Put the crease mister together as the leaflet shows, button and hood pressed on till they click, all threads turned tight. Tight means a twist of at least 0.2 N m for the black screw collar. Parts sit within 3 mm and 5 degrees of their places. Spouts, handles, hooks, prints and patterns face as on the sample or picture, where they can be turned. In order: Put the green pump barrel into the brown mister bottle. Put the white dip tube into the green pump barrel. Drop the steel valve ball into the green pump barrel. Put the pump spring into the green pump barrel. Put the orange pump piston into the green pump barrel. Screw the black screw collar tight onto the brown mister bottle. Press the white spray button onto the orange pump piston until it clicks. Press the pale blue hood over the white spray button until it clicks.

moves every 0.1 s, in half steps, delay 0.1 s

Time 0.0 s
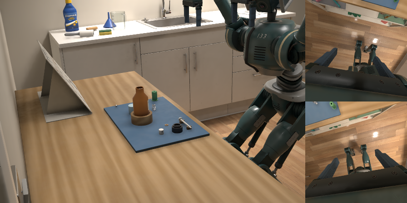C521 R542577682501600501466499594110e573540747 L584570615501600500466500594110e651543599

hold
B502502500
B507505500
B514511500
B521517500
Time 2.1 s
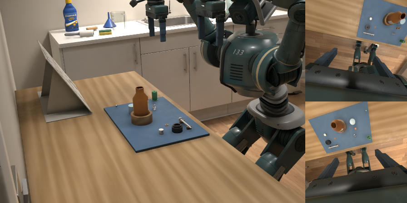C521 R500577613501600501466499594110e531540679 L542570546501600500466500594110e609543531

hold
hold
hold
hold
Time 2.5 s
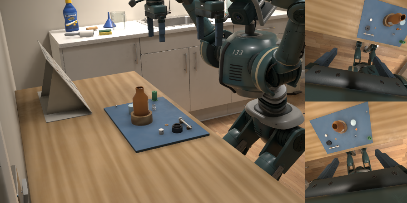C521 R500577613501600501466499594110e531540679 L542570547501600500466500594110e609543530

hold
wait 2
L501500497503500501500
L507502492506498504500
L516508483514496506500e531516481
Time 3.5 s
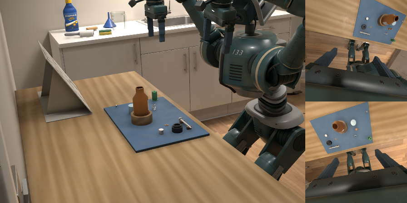C521 R500577613501600501466500594110e531540678 L548574541489596525464473589110e622551521

L526530485550498520500e561580448
L521528497550500520500e552584452
L514526506549502518500e540584458
L508520512544504517500e528576466
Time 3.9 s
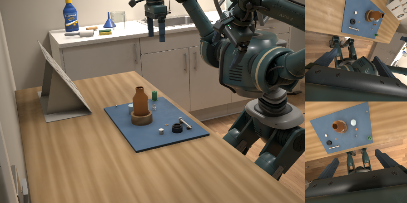C521 R500577613501600501466500594110e531540678 L552580540476578557470438572110e633569511

L504514513533504513500e516562474
L503508512522504509500e509544482
L501504506513502505500e505522491
L501502502
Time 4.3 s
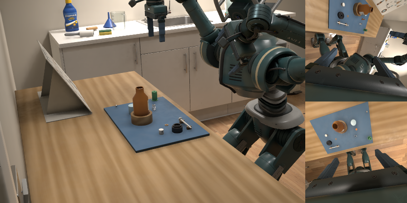C521 R500577613501600501466499594110e531540678 L553582542472564571477423560110e636579507

hold
hold
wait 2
L495502498497498499500
L484506494496492500500
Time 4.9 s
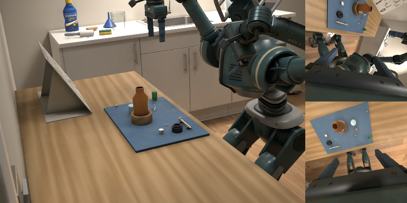C521 R500577613501600501466499594110e531540678 L553582542472564572477423560110e636578507

L471512490494486501500
L461518483491478500500e494494501
L449522478489472501500e491492500
L440524472487468504500e492488502
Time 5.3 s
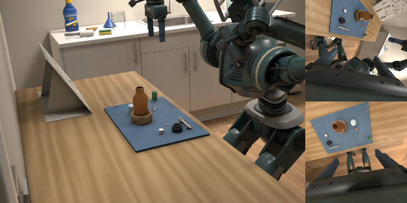C521 R500577613501600501466499594110e531540678 L548584540466567566471426561110e635577507

L430526465483464506500e491482504
L424526457482460509500e489482505
L417522453480458514500e485480505
L414516451476460520500e483478506
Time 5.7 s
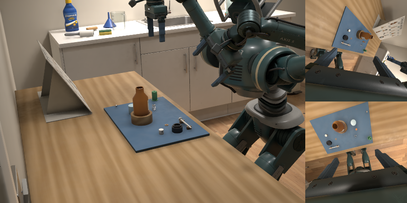C521 R500577613501600501466499594110e531540678 L531590532446572544457432559110e632572508

L411508450475462526500e481476507
L411498454475466530500e478476506
L413488467474474537500e475474508
L414480484475484541500e473474509
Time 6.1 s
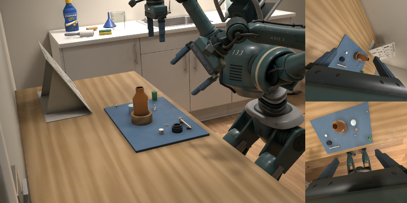C521 R500577613501600501466499594110e531539678 L513591522425565515454434560110e627567510

L419474503477494544500e469476509
L425470528482506544500e466476508
L431468547492514544500e463478507
L442472559509518542500e462484505
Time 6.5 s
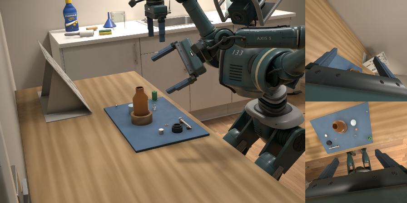C521 R500577613501600501466499594110e531539678 L496586525409541506474432569110e619562511

L454476567525522537500
L469484577532530529500e461492503
L482492587535536521500e461492503
L497506595537544511500e461496501
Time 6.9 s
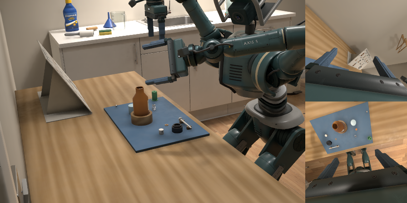C521 R500577613501600501466499594110e531540678 L488582539405515527503418557110e611560512

L510512595536548505500e461498501
L526520594534552497500e461498503
L537526591531552490500e463498502
L545530583528552484500e465500501
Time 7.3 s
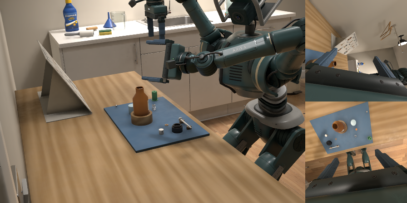C521 R500577613501600501466499594110e531540678 L491585559420503560520407530110e604560513

L549530574524548482500e468502502
L552530561519546480500e470504503
L552528553516542479500e475502503
L547526542513536480500e477502502
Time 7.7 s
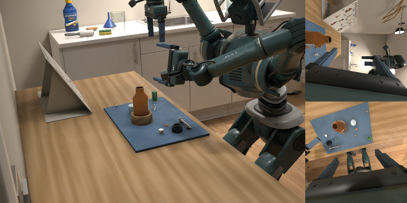C521 R500577613501600501466499594110e531540678 L501591573445500583513401509110e597560513

L542522531509528482500e483502502
L533516522506522486500e487502502
L522512514504516489500e489502501
L512506507502510495500
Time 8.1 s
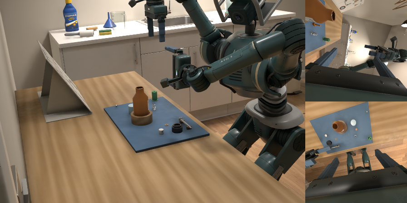C521 R500577613501600501466499594110e531540678 L509595580462500592501400500110e595561513

hold
hold
L501500497500498500460
L506500488499492503460
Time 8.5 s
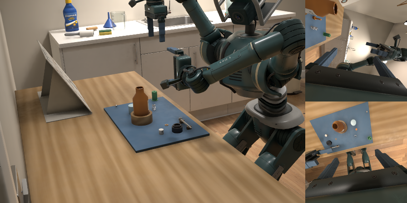C521 R500577613501600501466499594110e531540678 L510596580465500594500400500110e594561513

L513498476498486505460
L519496462499478507460
L526494452500472509460
L526492448500470509500
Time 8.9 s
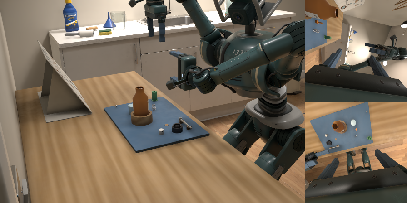C521 R500577613501600501466500594110e531540678 L513595574453499588504400501075e607564509

L523492447501470511500
L521492447503470510500
L519492447505470511500
L515492448505472511500
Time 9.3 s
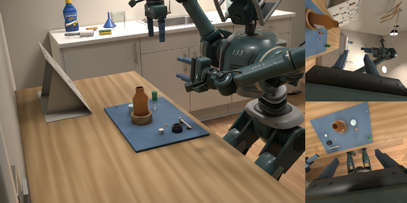C521 R500577613501600501466500594110e531540678 L518593563435493576511401501048e625574506

L510492448508472512500
L504490449512472512500
L501488451515474513500
L493488454518476514500
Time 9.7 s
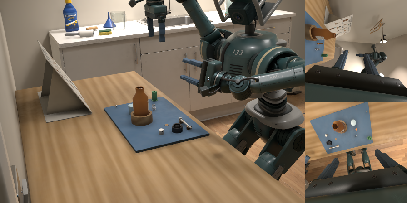C521 R500577613501600501466500594110e531540678 L520592553423482561520402497048e635586504

L486488458520476513500
L475488467523478511500
L469488477525482510500
L462492490526486507500
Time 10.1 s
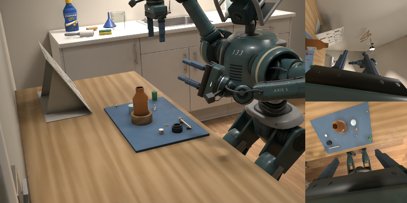C521 R500577613501600501466500594110e531540678 L516589546416467544529405486048e633601501

L458496500523490507500
L459498516520494504500
L463498525517498498500
L465500537513504496500
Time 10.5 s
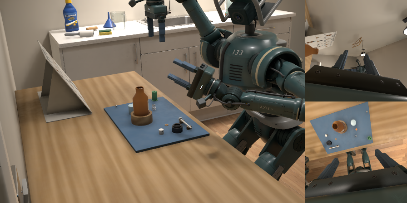C521 R500577613501600501466499594110e531540678 L509588546416459534534410474048e624618499

L465504548508506494500
L468508558502510490500
L476508565496516487500
L485510565491520486500
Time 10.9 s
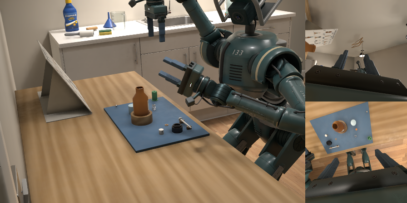C521 R500577613501600501466499594110e531540678 L501589558416462537527409467048e609625499

L494510561487524486500
L502512555485526487500
L508510549483528488500
L513510540482530491500
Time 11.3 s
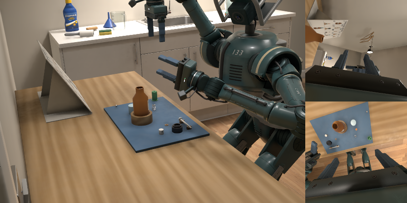C521 R500577613501600501466499594110e531540678 L500591571421474555513405473048e604620498

L514510533481530494500
L515512526482530495500
L518508523482530495500
L519508517485532496500
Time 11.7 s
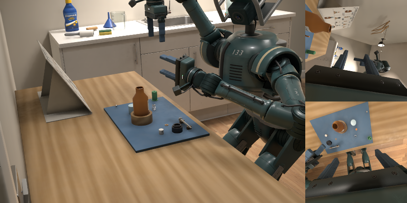C521 R500577613501600501466499594110e531540678 L504593578434485574504401484048e601623499

L520508515486532498500
L520510510486532498500e473522509
L521508506485532501500
L519506502489528501500
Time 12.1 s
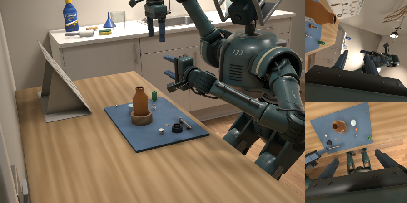C521 R500577613501600501466500594110e531540678 L508595580452495588500400495048e596627500

L514504502491522500500
L507504501496512500500
hold
hold
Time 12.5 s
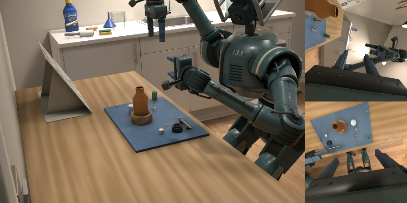C521 R500577613501600501466500594110e531540678 L510596580464500593500400500048e593627501

hold
R498526514500500500460e481508525
R493556528500500500460e472516547
R490582543500500500460e463526565
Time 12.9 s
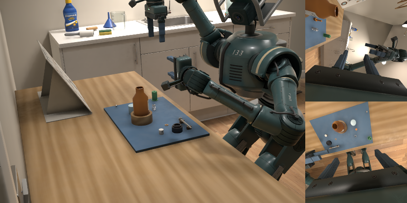C521 R500579614501600501466499594104e530540680 L510596580464500593500400499048e593627501

R489594550500500500460e462534572
R489600554498500501460e468534571
R489600556498500501465e478532564
R490602554e472542560
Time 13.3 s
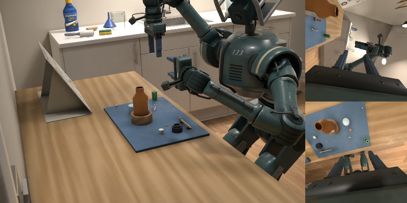C521 R497601625500600500466500594064e521548698 L510596580464500593500400500048e593627501

R490602552e465552557
R488604548e470548548
R491602542
R495592531e473548531
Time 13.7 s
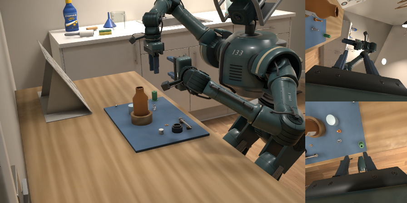C521 R495622636500600500466500594042e515558708 L510596580464500593500400500048e593627501

R497574521e476544523
R498542510e486526511
hold
hold
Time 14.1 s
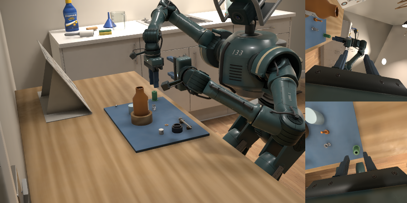C521 R494635640500600500466500594042e512564711 L510596580464500593500400500048e593627501

hold
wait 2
R498514501
R498530501500500500490
R498540501
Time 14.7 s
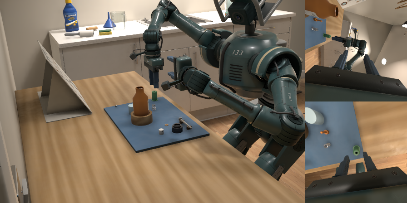C521 R494637640500600501466499594041e511565710 L510596580464500593500400500048e593627501

R500540500
R501534502498498501500e485528505
R501524502e486526509
R498512501e493516503
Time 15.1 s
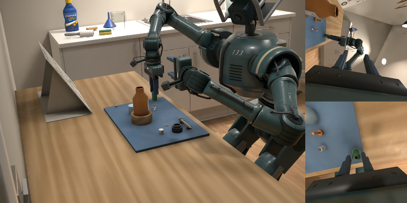C521 R494645640500600500465500594032e508570711 L510596580464500593500400500048e593627501

L500500500
hold
R500498500500500500487
hold
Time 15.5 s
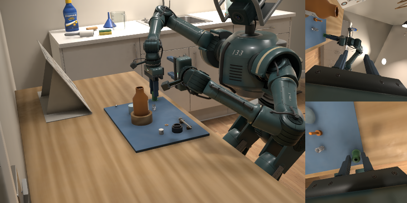C521 R494646640500600500465500594032e508570711 L510596580464500593500400500048e593627501

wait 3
R500500500500500500495
hold
hold
R503486496497502495500
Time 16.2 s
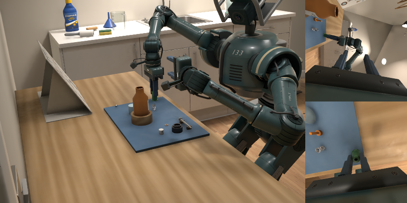C521 R494645640500600500465500594023e508570711 L510596580464500593500400500048e593627501

R506468488492506488500
R509446473477512476500
R516430459464518462500
R519420444452522452500e499530530
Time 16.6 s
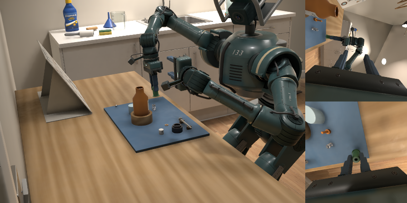C521 R496635634516597484475519595023e508573715 L510596580464500593500400500048e593627501

R521416432445524447500e497534526
R521416425439526447500e494542525
R520418422435526449500e493552526
R519418420433526453500e493552523 L500500500498500501500
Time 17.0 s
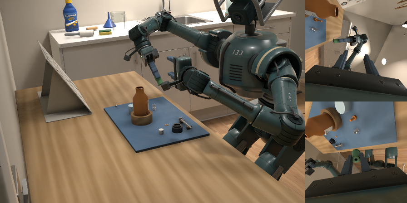C521 R500620621539576447501557582023e508578719 L510596580464500593500400500048e593627501

R518418418432526455500e491558518 L500500500
R519420415429526459500e486564509
R515426417431524462500e481572498
R512442429444520472500e479564484
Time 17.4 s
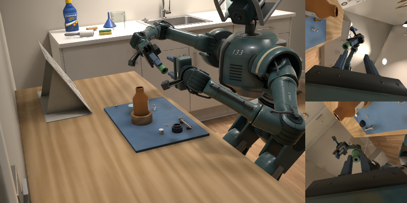C521 R504601602542520411539584537023e505593722 L510596580464500593500400500048e593627501

R511460444460516482500e480552476
R508478467479508493500e487532482
R506494488
hold
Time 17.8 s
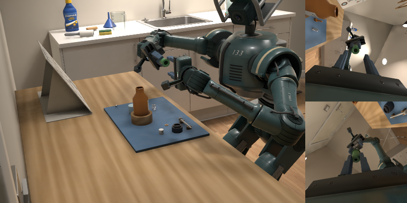C521 R505596594536500407548586518022e502601719 L510596580464500593500400500048e593627501

R502500499500500500500
hold
L499500503
L496502515
L492502530500502500490
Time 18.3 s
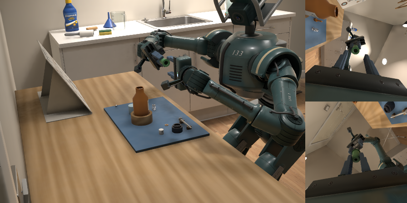C521 R505595594536500407548586518022e502601719 L510596581464500593500400500048e593627501

L489502541
L487500542500502500500
L490500534500502500500
L493500521
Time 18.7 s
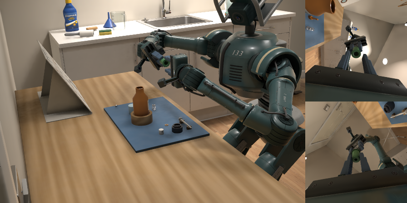C521 R505596594536500407548586518022e502601719 L508596589466500594500400500038e586628503

L496502511
hold
hold
L500498500500500500487
hold
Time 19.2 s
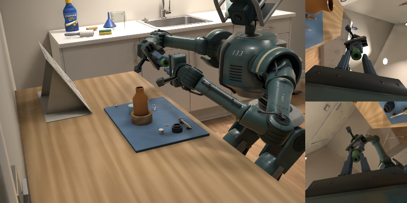C521 R505596594536500407548586519022e502601719 L507596591466500594500400500038e585628504

L500500500
hold
hold
L500500500500500500496
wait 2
R500500500500500500515
hold
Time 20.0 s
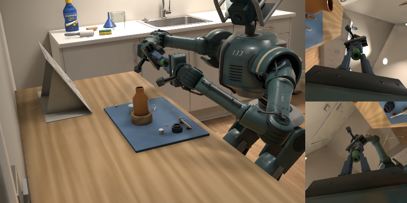C521 R505596594536500407548586519022e502601719 L507596591466500594500400500029e585628504

hold
hold
hold
hold
R497500508
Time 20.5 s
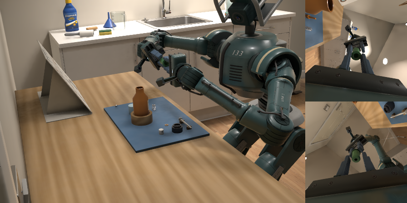C521 R505596594536500407548586519037e502601719 L507596591466500594500400500029e584628504

R493500521
R486500536 L494500496494502496500
R479500548 L484502490481504494500
R469498560 L472506489463510487500
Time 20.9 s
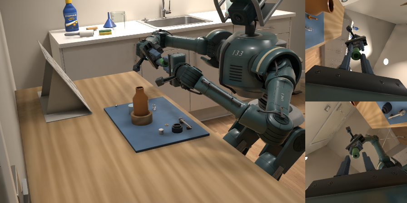C521 R503595599536500407548586518037e504601722 L506596590467504594499400503029e584627504

R459496567 L462510490439514480500e427406515
R447494570 L454512493422518478500
R438492570 L453514494416518478500
R440492565 L454516496415518481500
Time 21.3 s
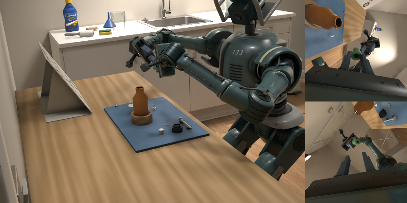C521 R492594615536500407548586518037e510603731 L497599588482556581488417554029e564605511

R450492553e512494512 L454514496413520485500e411382596
R467494534 L454514496412520487500e419384617
R483496515 L451516495411520490500
L455518495420518495500
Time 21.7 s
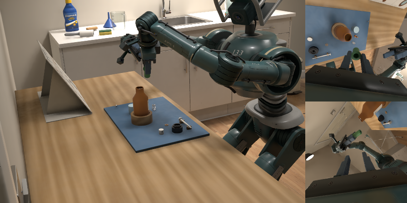C521 R484593623536500407548586518037e512602733 L487602586498594533493467594029e547582534

R502500499 L465520497435514498500
L477518498457510499500
L488510499
L497504499496502500500
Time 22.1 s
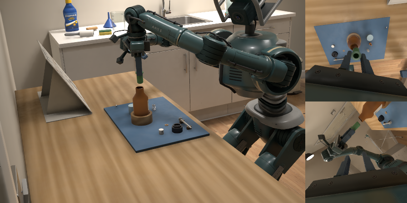C521 R485593623536500407548586518037e512602733 L481604586500600501500499600029e542576548

hold
R500500500
L497506499
L497514493501500502500
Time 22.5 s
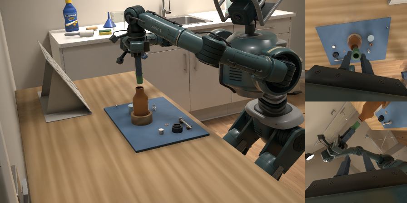C521 R485593623536500407548586518037e512602733 L481605585500600500500500600029e542576549

L497526490
L500538491
L500544496
L499542498e501514484
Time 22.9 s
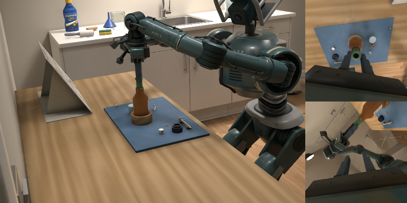C521 R485593623536500407548586518037e512602733 L481612584499600500500500600029e542580545

L500534500
L500522500
L500514500500500500510
L500506500500500500509
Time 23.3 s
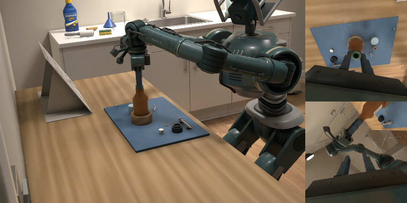C521 R485593623536500407548586518037e512602733 L481617584499600501500499600029e542582543

hold
hold
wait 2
L506488499500502500500
L519478498500508500495
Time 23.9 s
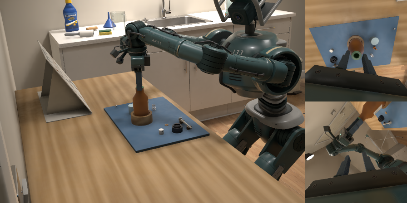C521 R485593623536500407548586518037e512602733 L481617584499600501501499600038e542582543

L545480496500526500500
L566496495499546498500e530490452
L581522492498562496500e536492445
L586544494497574495500e536508442
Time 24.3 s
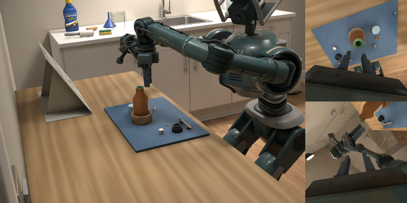C521 R485593623536500407548586518037e512602733 L493616582500600500529500596033e548580534

L583560493497580495500
L576568492496580495500
L569574491496578495500
L561578493496574495500
